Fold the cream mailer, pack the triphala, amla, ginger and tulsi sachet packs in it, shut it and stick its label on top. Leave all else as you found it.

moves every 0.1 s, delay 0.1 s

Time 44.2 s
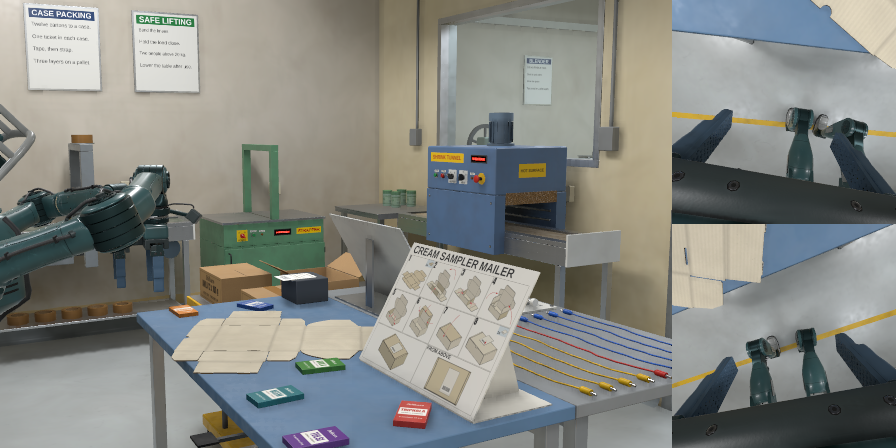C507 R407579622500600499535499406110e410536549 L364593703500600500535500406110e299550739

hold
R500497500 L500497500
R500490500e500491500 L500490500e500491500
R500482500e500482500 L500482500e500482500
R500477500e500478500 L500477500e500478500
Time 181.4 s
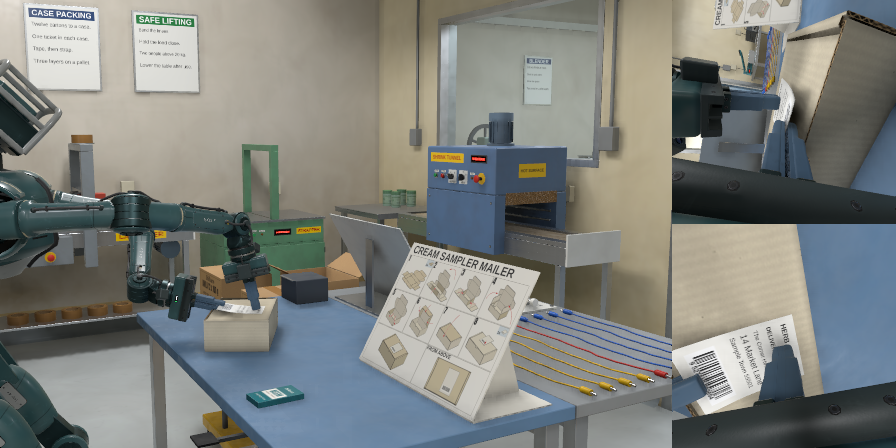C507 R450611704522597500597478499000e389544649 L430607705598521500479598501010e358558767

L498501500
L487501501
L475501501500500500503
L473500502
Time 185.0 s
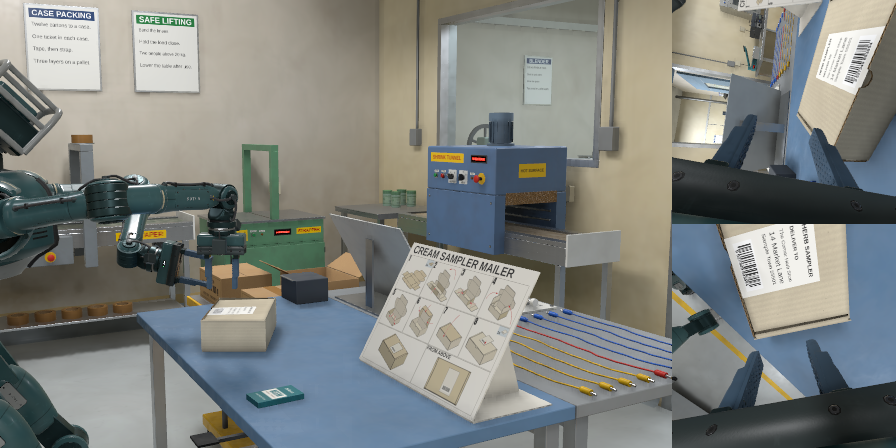C507 R433591675500600500600500499059e383533617 L418589730598521499479598501060e349541794

R504494475500500499500
hold
hold
hold
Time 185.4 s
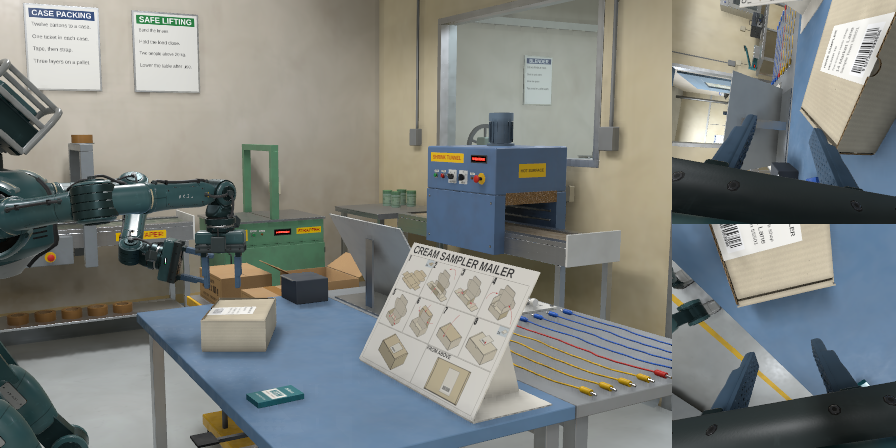C507 R435589666501600500600499499060e381533613 L418589730598521499479598501060e349541794

R504505515499500498484 L503506495500500500485
R508509530499500497469e509498523 L505513490500500500469
R510511536500501496500 L506516488
R510510535500501496462 L506515487500500500462
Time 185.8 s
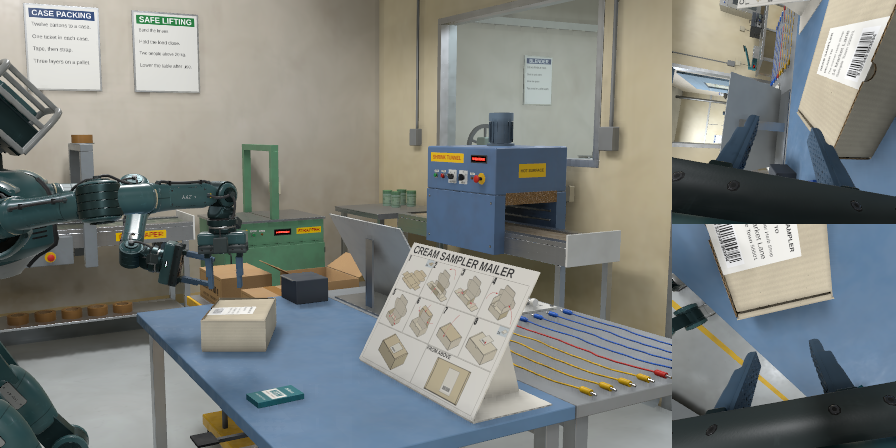C507 R437592675504600500600496499047e384533621 L419592727598521499479598500046e351545790

R509510534500500496500 L505514487
R510510535500500496467 L505514488500501500467
R509513535500500496500 L505515489
R507517533500500496500 L504516491e504509488
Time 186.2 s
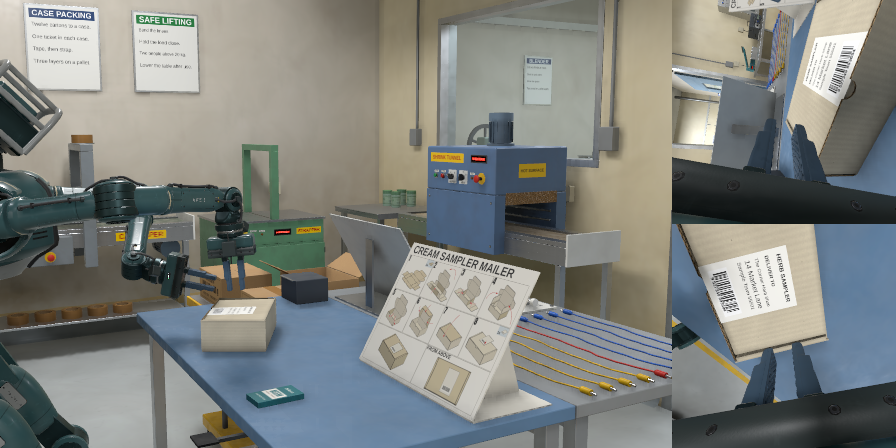C507 R441596690510600500600490498011e387536635 L422599722598521499479598501010e354550785

R505521527 L502515494
R503524521 L501514497
R501524515 L500513500
R500520510 L500512501
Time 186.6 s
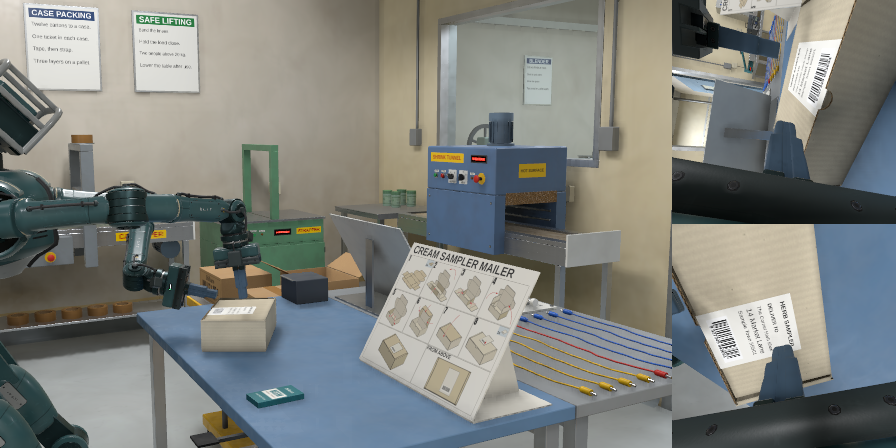C507 R442606701512599499599488498000e389542645 L423605719598521498479598501000e354554782

R500515505 L500510500
R500512502e500503503 L500507499
R500506500 L500504500
hold
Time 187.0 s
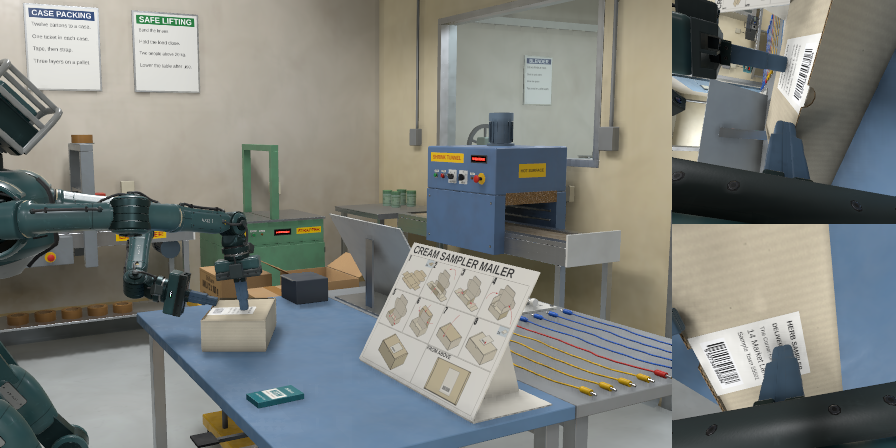C507 R442612703513599499599487498000e389544646 L423609719598521498479598501000e354557781

hold
R500502500 L500503500
R501502500 L500505500
R503502500500500499500
R505502499500500498500
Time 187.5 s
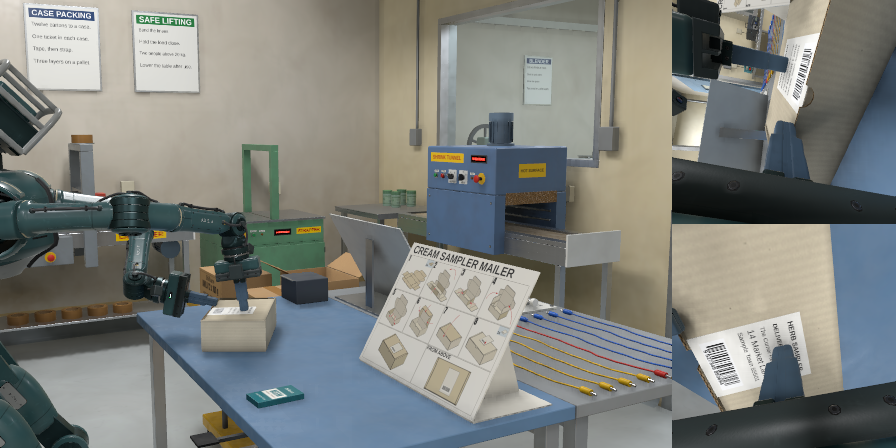C507 R442612703513599500599487498000e389544646 L423609719598520498480598500000e354557781

R508502499500500497500
R510502499500500497500
R510502499500501497500
R510502498500501497500
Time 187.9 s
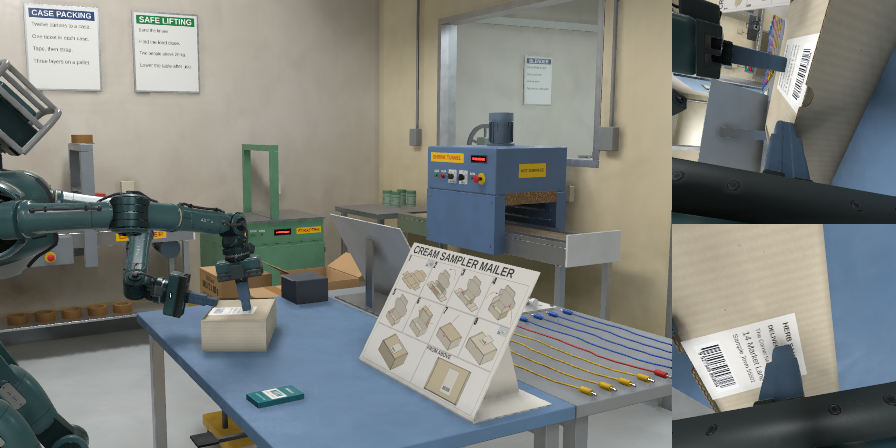C507 R444612704516599500599484499000e389544647 L423609719598520498480598500000e354557781

R509502499500500497500
R507502499499500497500
hold
hold
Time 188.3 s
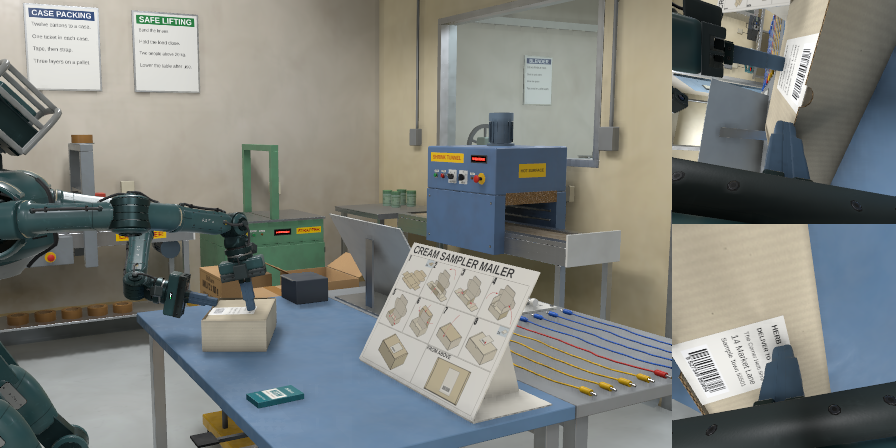C507 R447612704520598500598480498000e389544647 L423609719598520498480598500000e354557781

hold
R499492499500500501500 L497492503500500501514e500490504
R494484499500500502500 L494480506500500501530e499482509
R482485501501500505500 L492472512e496479516
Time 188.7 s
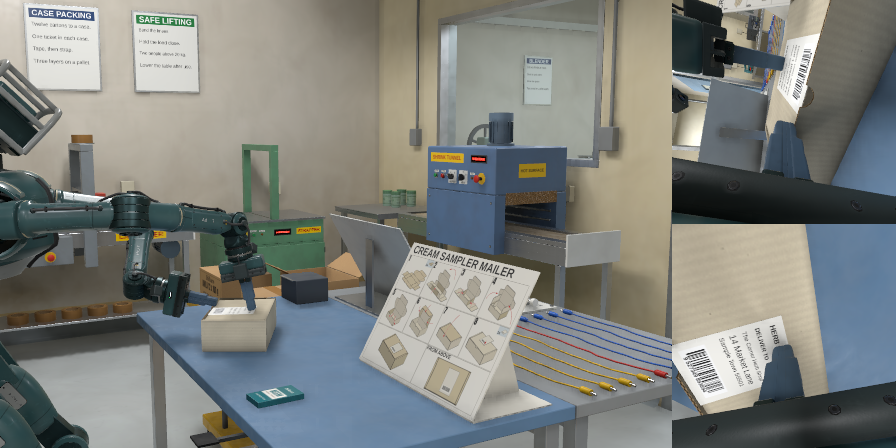C507 R447609703519598499598481498000e389542646 L422607720598520498480598500008e354553783

R470492502501500508500 L490473518500500500533e493478521
R466498501500500509500 L489476524
R465502501500500509500 L487478528500500500530
R470505501500500508500 L487479529
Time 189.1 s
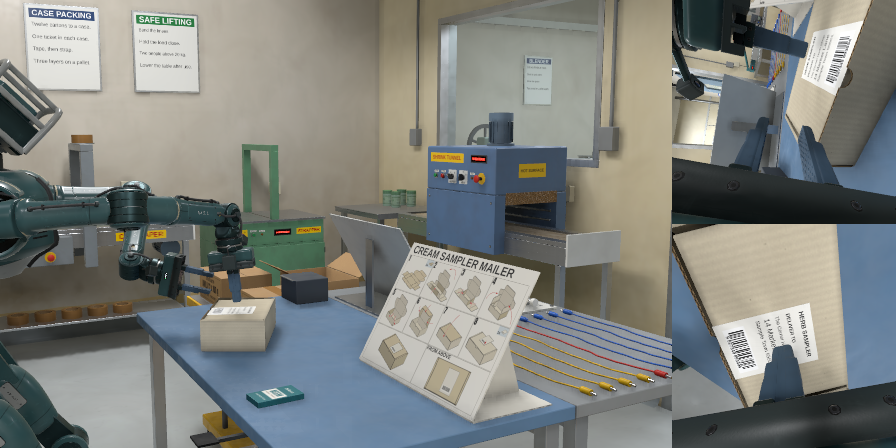C507 R434606703508600500600492498000e388540641 L417595729598521498479598500044e349544794

R478508501500500506500 L488480526
R488511501500500504500e500501500 L493488515
R496512500e500502501 L498497505
R500512500
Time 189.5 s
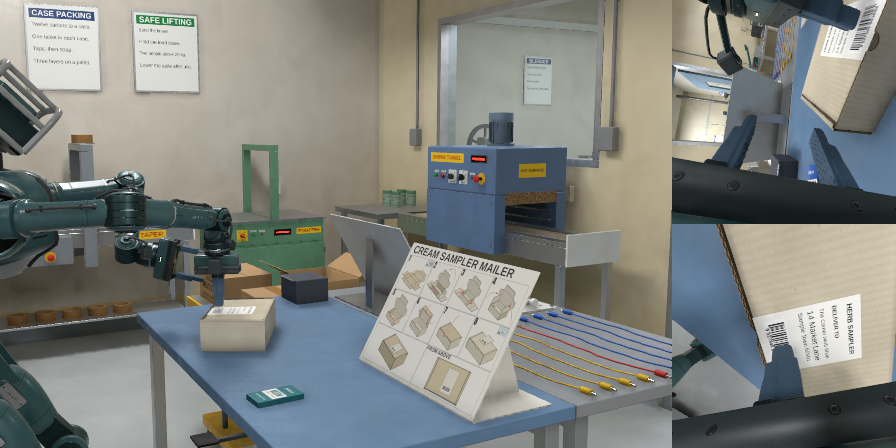C507 R425610704500600500600500498000e388541640 L412589737598521498479598500060e344540802

R501512500
R500507500
R500506500
hold
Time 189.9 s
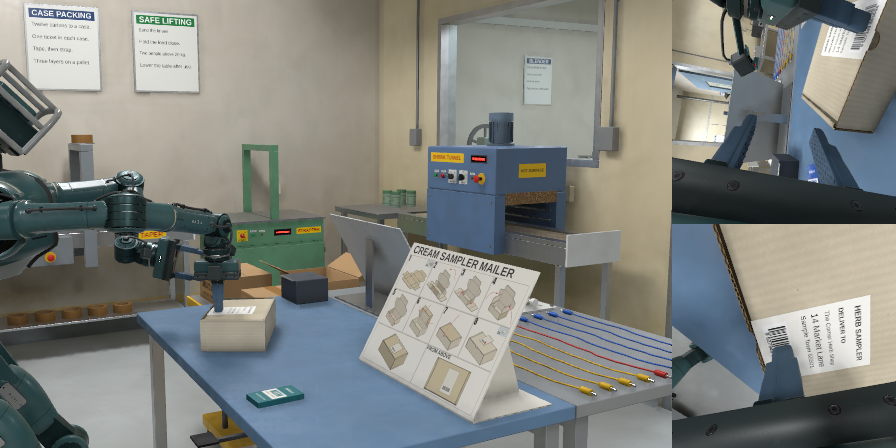C507 R426612704501600500600499498000e389543640 L412589737598520498480598500060e344540802

hold
hold
hold
L502500500
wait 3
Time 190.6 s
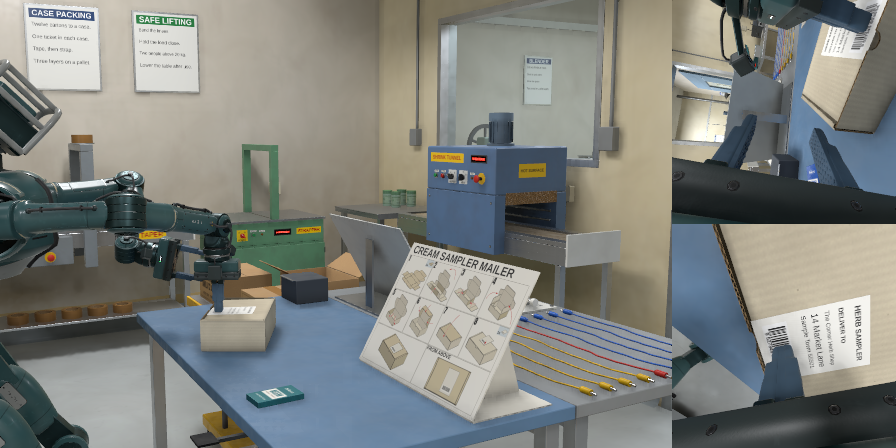C507 R426612704500600500600500498000e389543640 L413589737598520498480598500060e344540802

R500488500
R500470497500500501513
R500460482
R499463465500500500529
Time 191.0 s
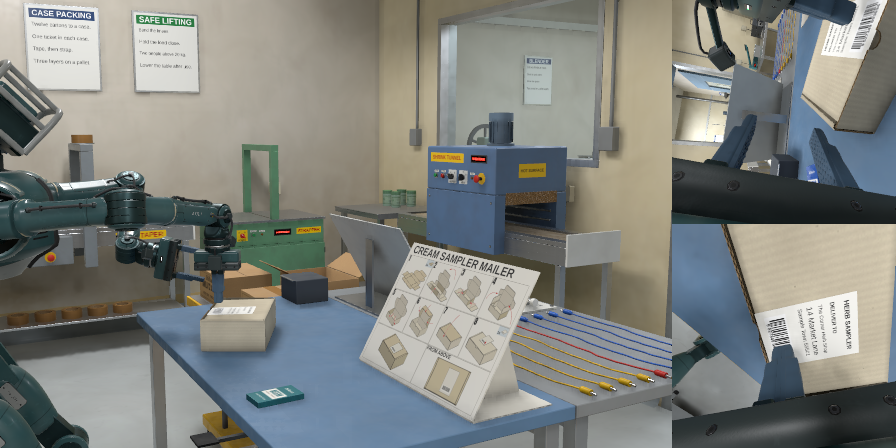C507 R426602700500600500600500498008e388538636 L413589738598520498480598500060e344540802

R499472455e489484460 L500500500
R499481451500500500529e487488459
R499485449e485492460
R499485449500500500525
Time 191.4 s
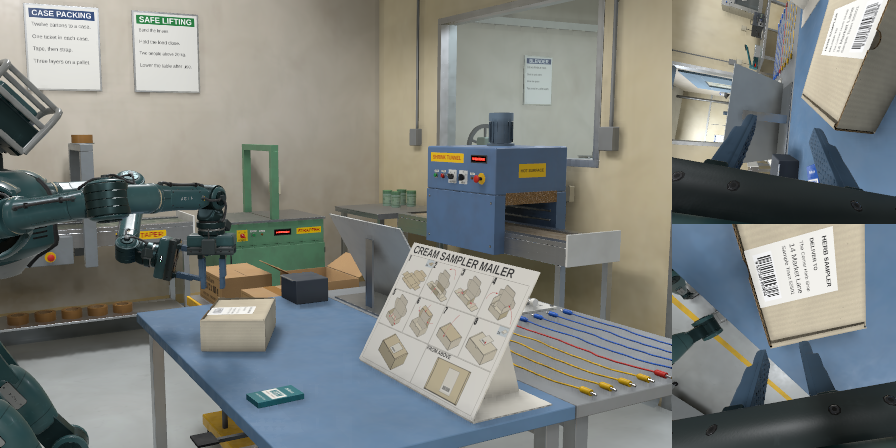C507 R426592679500600500600500498044e383533618 L413589738598520498480598500060e344540802

R499486451
R499487455
R499492473499500501500
R500497491
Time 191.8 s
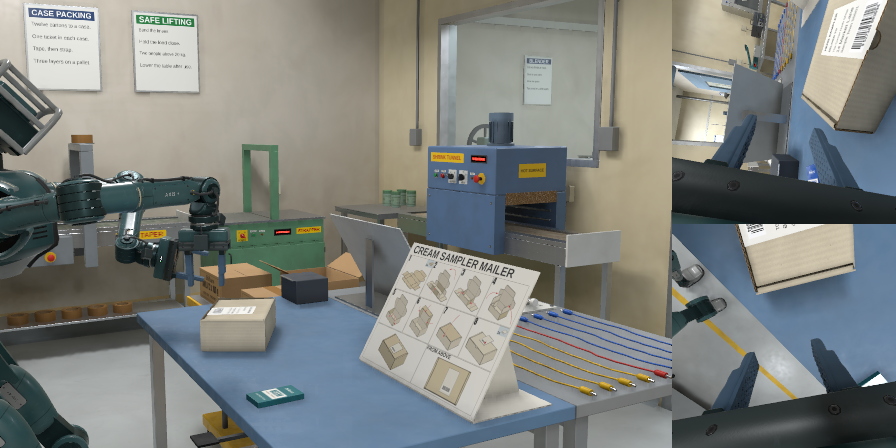C507 R426586661500600500600500498060e376533605 L413589737598520498480598500060e344540802

hold
R500501501
hold
hold
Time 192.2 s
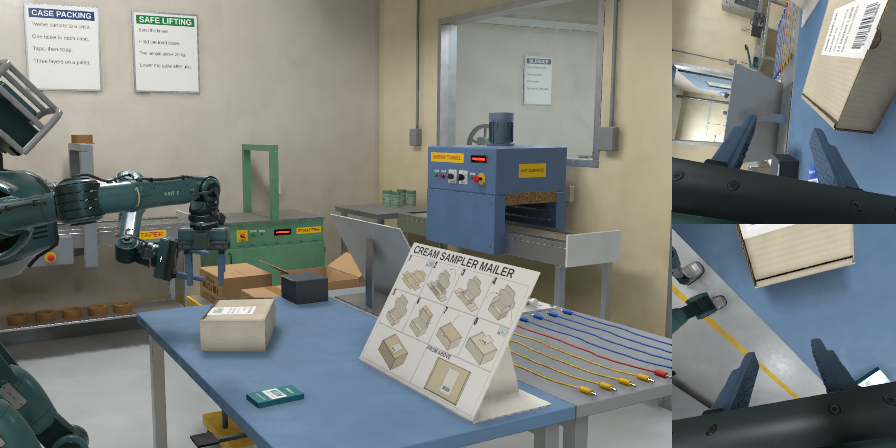C507 R426587661500600500600500498060e376533605 L413589738598520498480598500060e344540802

hold
hold
hold
hold
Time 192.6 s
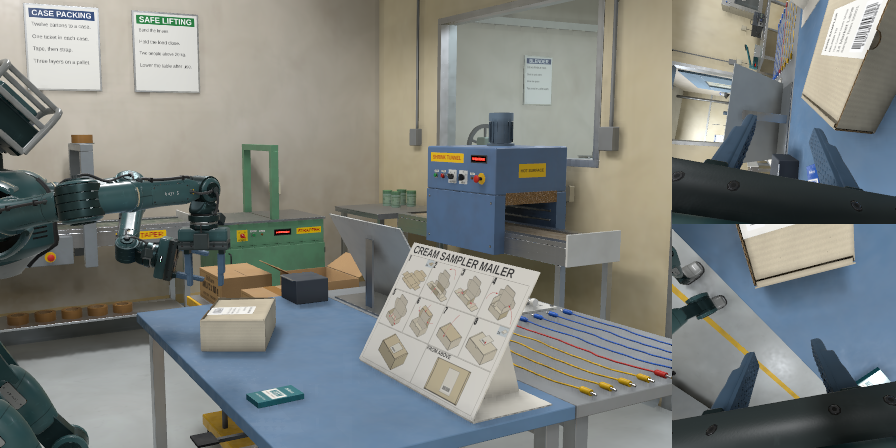C507 R426587661500600500600500498060e376533605 L413589738598520498480598500060e344540802

hold
hold
hold
hold
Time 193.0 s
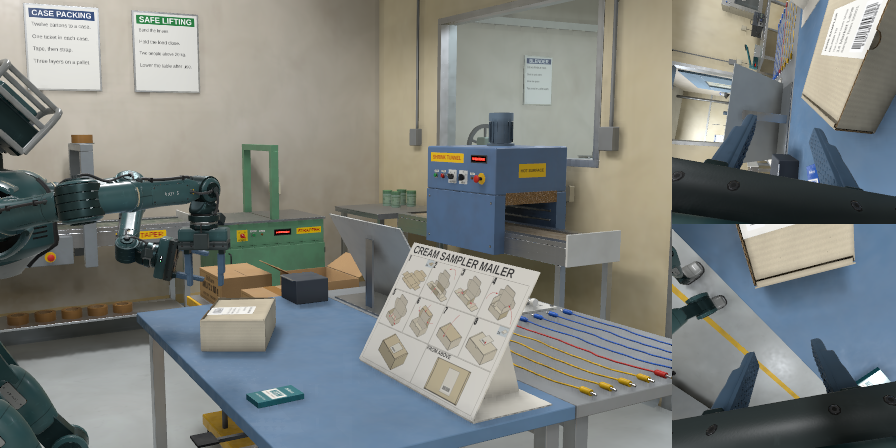C507 R426587661500600500600500498060e376533605 L413589738598520498480598500060e344540802

done
